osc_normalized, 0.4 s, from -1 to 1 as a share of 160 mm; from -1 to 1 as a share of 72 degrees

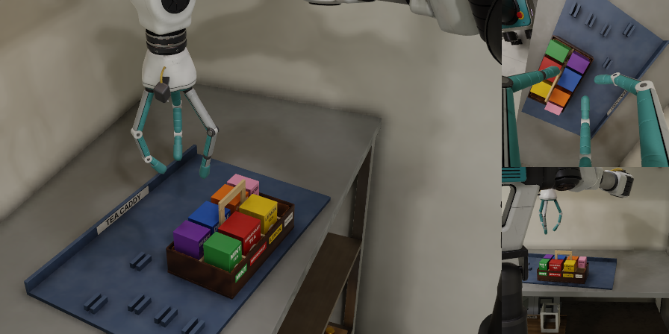R 485 -320 234, 0 1 -100, 81 -59 0, 55, tips 0 -54 200, 20 12 200, -21 12 199. Base. Camera 445 659 869, -7 -83 -55, -100 9 0

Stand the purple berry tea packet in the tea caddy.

done
